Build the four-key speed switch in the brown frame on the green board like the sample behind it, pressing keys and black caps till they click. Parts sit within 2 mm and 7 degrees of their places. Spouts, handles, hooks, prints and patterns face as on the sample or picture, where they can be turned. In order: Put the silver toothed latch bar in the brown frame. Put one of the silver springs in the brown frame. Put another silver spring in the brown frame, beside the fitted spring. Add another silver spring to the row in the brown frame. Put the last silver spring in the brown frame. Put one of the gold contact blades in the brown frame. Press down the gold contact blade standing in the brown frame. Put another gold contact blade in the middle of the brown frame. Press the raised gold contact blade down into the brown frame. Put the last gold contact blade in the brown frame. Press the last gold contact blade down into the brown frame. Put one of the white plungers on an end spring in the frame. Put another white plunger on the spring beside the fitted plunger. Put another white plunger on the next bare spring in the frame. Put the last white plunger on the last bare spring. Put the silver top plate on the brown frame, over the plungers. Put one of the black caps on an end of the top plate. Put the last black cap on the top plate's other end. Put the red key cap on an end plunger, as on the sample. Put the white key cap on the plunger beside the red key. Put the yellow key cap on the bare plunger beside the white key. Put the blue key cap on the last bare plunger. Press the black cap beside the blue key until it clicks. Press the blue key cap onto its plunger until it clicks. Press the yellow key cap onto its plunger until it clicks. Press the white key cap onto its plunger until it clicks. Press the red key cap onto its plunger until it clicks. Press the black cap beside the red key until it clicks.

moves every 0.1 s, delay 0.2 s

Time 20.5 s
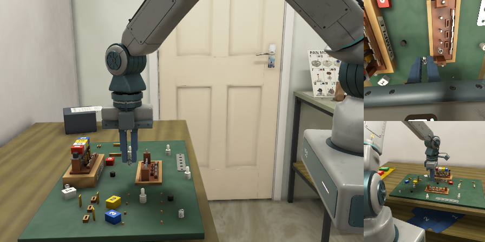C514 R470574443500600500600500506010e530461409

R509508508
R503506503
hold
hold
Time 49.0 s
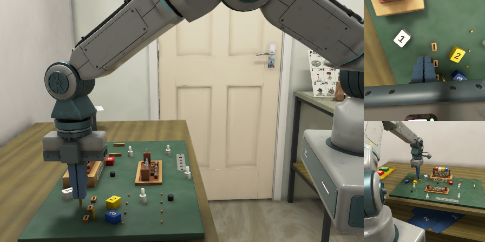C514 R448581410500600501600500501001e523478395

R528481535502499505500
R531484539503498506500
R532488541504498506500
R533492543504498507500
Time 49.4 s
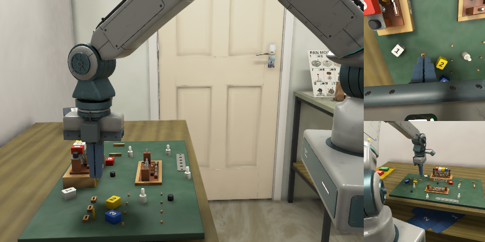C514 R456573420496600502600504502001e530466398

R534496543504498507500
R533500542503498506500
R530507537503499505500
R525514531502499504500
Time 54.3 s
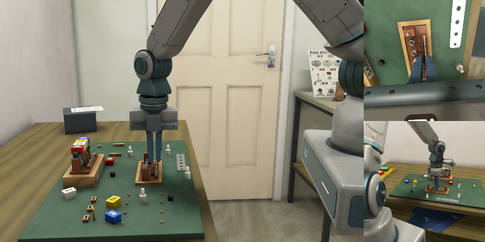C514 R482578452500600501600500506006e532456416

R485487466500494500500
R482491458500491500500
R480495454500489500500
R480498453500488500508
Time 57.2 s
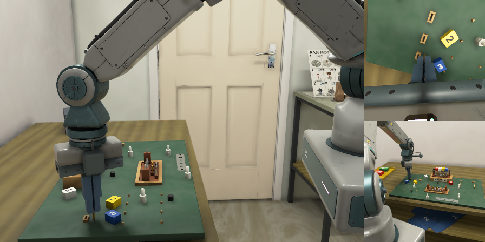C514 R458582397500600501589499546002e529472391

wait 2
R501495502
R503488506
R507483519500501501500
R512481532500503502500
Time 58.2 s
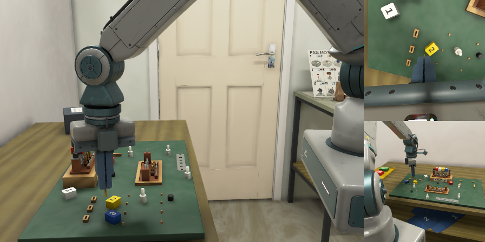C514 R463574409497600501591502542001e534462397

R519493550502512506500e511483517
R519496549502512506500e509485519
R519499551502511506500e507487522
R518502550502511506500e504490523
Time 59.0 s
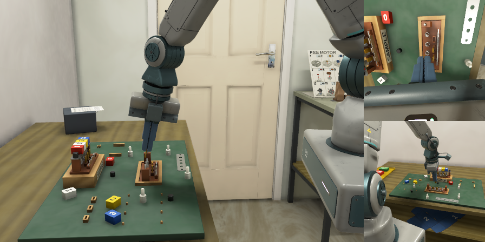C514 R479571451480598508597519511001e541448416

R500508501e495504503
R500503499
hold
hold
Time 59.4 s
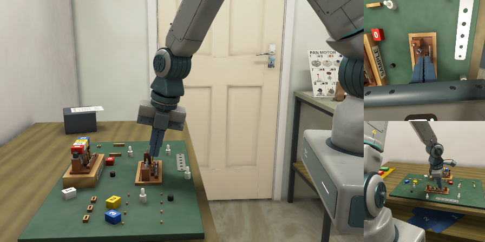C514 R481577457479597509598520509001e538450421

R500502500
R501504500
R501504500500501500500
R501503500
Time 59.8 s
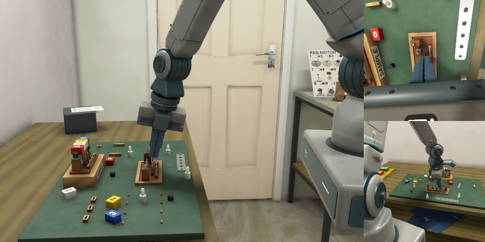C514 R481577457479597510598520509001e538450421

R501502498
R501501498499500499500
R500501498497500494500
R499501499495500489500
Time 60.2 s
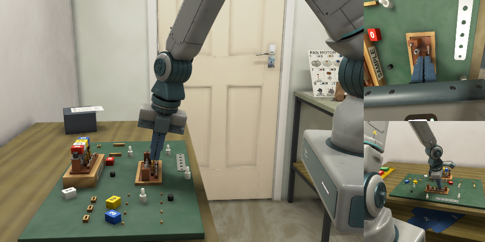C514 R482579457479597510598520508001e537451421

R497501500494501486500
R497501501494501486500
R498502501
R499503501499500497500
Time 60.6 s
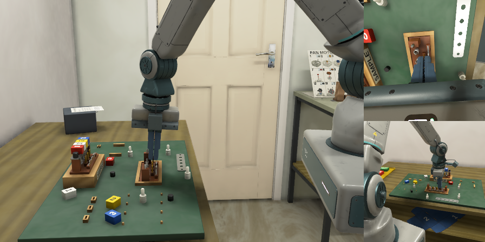C514 R481579457496600503600504506001e533455419

hold
hold
hold
R500502500500500501510
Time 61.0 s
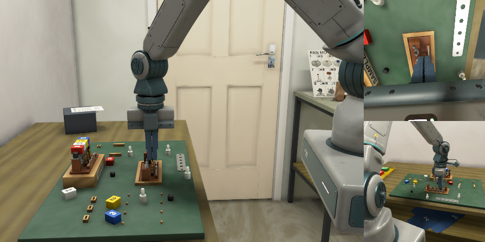C514 R480579457501600500600499506001e530458419

R500502500500500501507
hold
hold
R500497501
R500492501
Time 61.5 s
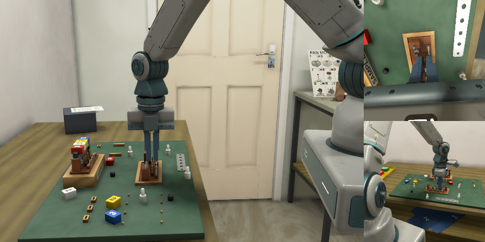C514 R480580457500600500600499506007e530458419

R502492500
R505496500
R505501500
R503504501
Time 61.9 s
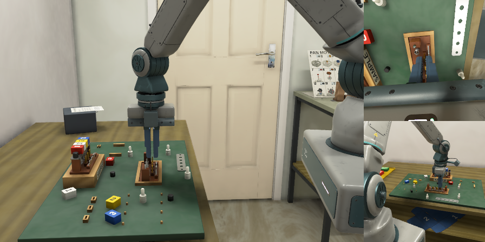C514 R481577457500600500600500506006e531457419

R501508500
R501512500
R502513499
hold
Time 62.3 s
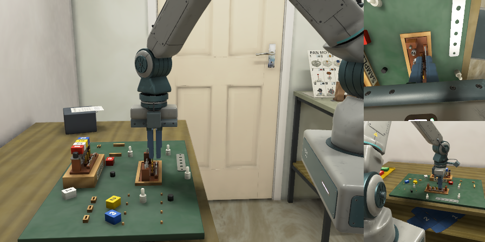C514 R482578457500600501600500506007e531457419

hold
hold
R501504500
R501499500499500498514
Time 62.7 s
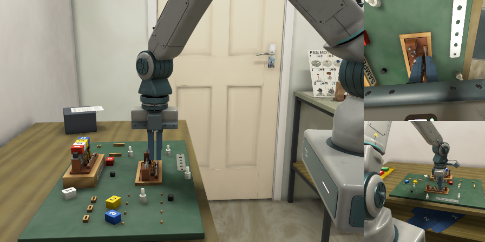C514 R482579458499600501600501506007e531457420

R505496497
R511493493
R522489486
R531485480
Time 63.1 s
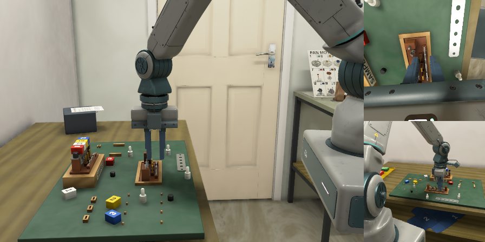C514 R483579457501600500600499506021e532456420

R536486477
R535492477500499500500
R525501484
R513506492
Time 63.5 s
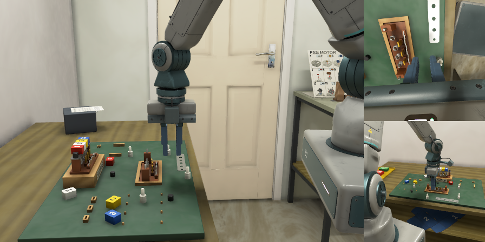C514 R495573449500600500600500506021e542448416

R504506497
Re498502495
hold
R500500500
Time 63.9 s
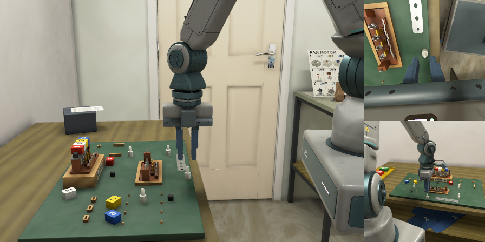C514 R502574445500600500600500507021e546445415

R500501500
R500507500
R500513500
R500516500
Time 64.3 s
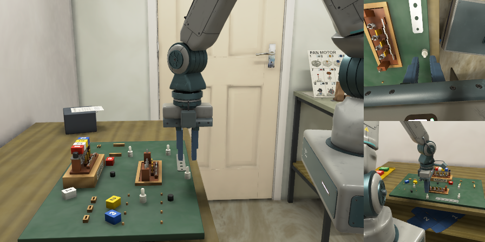C514 R502575445500600500600500507021e546446414

R501516500
R501510500
R500504500
hold
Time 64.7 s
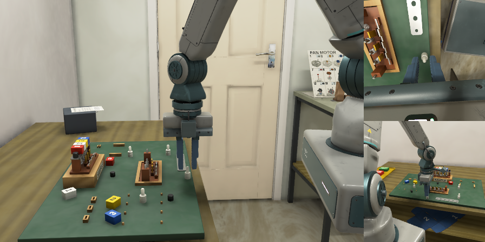C514 R502581444501600500600500507021e541449415

hold
R500499500500500500486
hold
R500500500
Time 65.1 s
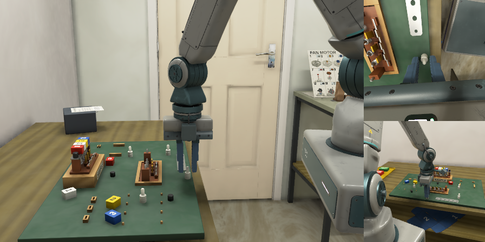C514 R502582444500600500600500507021e540449415

hold
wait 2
R499495500
R496490500
R487485500
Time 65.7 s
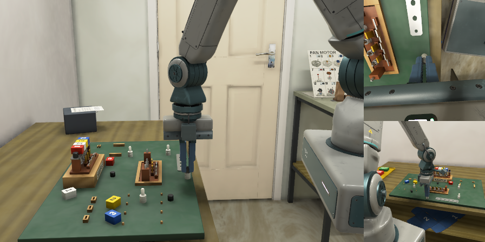C514 R502582444500600500600500507006e540449415

R476482499
R466481498
R460484498
R460491498
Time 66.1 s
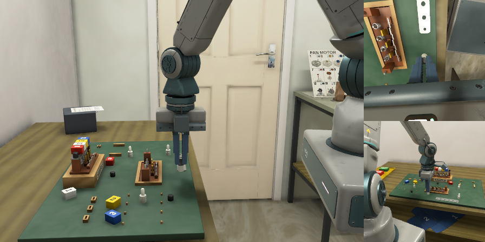C514 R497576444500600500600500507006e542448413

R465498498
R478504499
R490507500
R497505500
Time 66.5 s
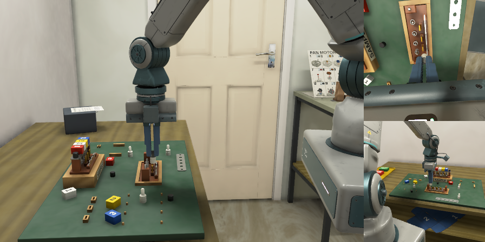C514 R480572443501600500600499507006e537454411

hold
hold
hold
hold
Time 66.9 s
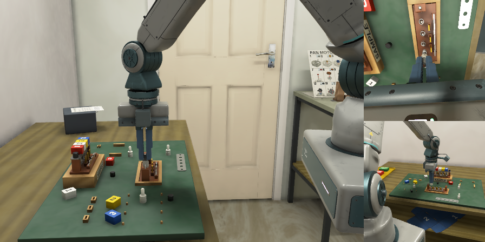C514 R478574443500600500600500507006e534456411

R500501500
R500502500
R500504500
R500505500
R500506500
R500506500
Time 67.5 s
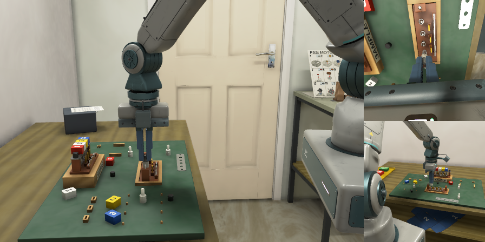C514 R478574443501600500600499507006e534456411

R500504500
hold
hold
R500500500500500500510
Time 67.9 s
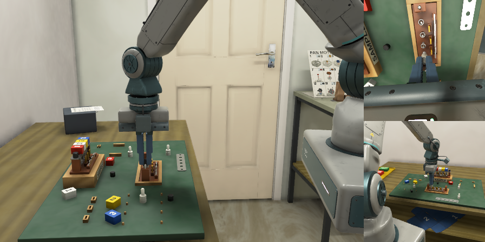C514 R478577443501600500600499507006e533457411

R500500500500500500508
hold
hold
R500499500
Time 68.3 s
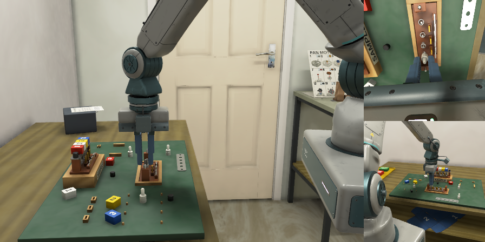C514 R478577443500600500600500507014e533457411

R500494500
R499487503
R495483515
R489482528
R484487540
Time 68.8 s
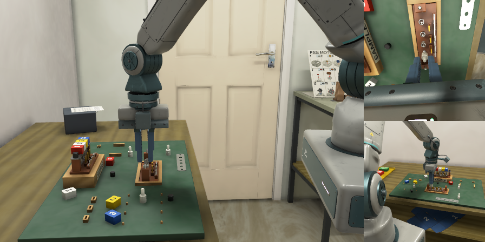C514 R477574444500600500600500507014e534456411

R482494547
R481500550
R481504550500500500506
R482508546e480523525
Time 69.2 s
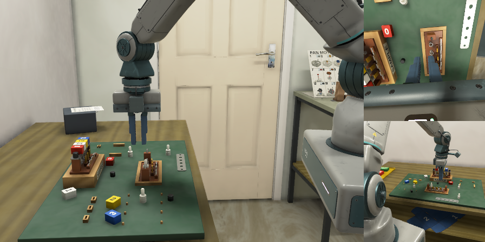C514 R471568459501600500600499506014e530458419

R484511540
R489512526
R495511513
R498507505
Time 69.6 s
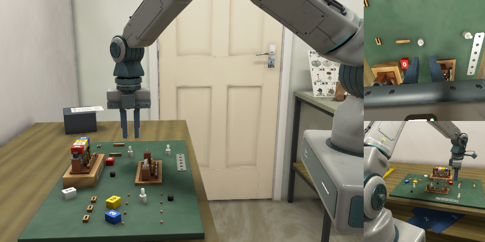C514 R464572479501600500600499506020e522467431

hold
hold
hold
hold
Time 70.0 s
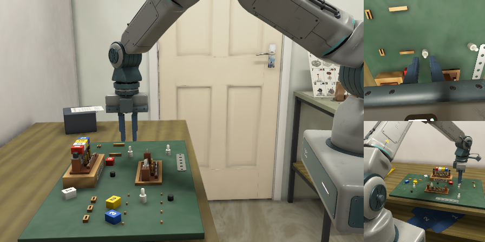C514 R462575483501600500600499506020e520470434

hold
R501506500
R501513500
R501517500
R500516500
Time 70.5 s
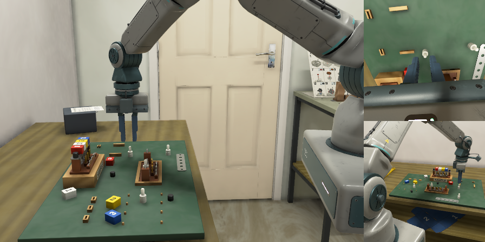C514 R462576483501600500600499507020e519471434

R500509500
R500503500
hold
R500500500501500500487
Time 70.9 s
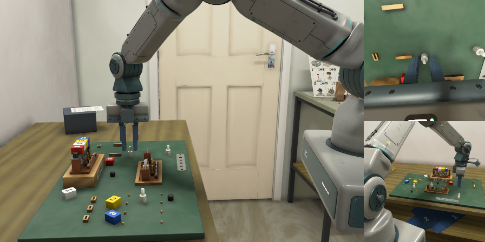C514 R463582483501600500600499507020e518474435

R500500500
hold
hold
hold
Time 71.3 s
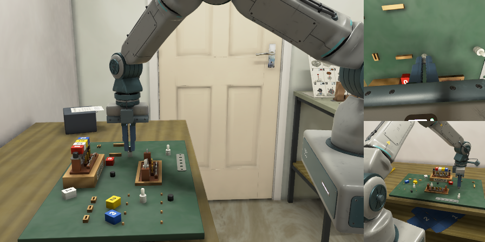C514 R463582482501600501600499507006e518474434

R500500500500500500497
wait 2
R501495499500500500507
R502488497
R506481487
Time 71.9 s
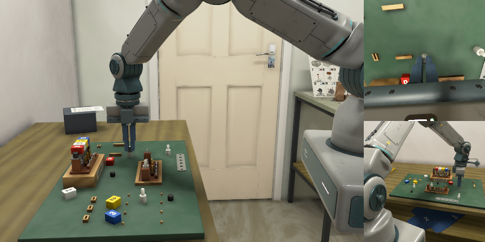C514 R463582482501600501600499507006e518474434

R510477476
R515477466
R518480460
R520486457
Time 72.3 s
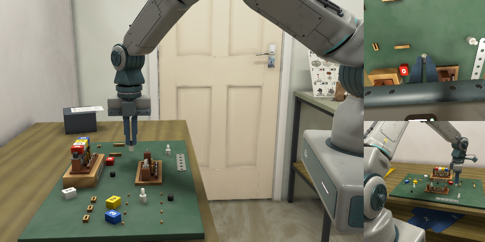C514 R465575477500600501600500506006e522467430

R520492456
R518501459
R515509466
R509512479
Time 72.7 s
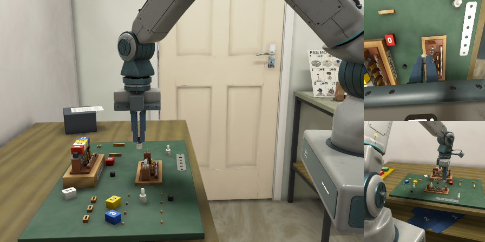C514 R473568459500600501600500506006e532457419

R504512491
R501508498
hold
hold
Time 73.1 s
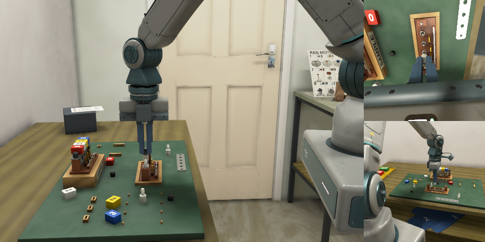C514 R477573449500600501600499507006e534456414

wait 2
R500501500
R500503500e498502497
R500505500e497503498
R500505500e497503499
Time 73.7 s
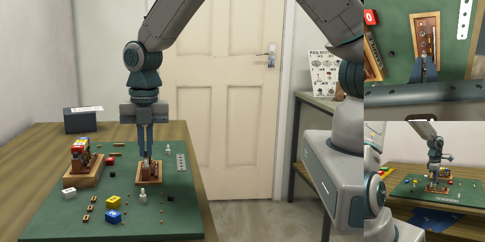C514 R477574449500600501600500506006e533456414

R501506500
R500506500
hold
hold
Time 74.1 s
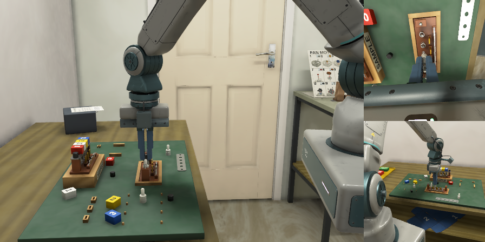C514 R478576449500600501600499506006e532457413

hold
R500500500499500500510
R500500500500500500508
hold
hold
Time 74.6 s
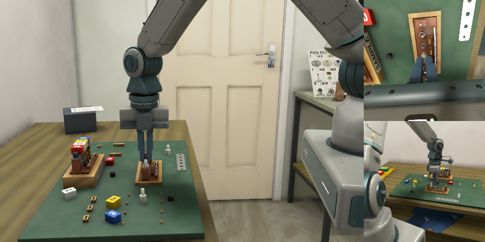C514 R477577449501600500600499506011e531458414

R500497501
R500491501
R503485507
R506482518
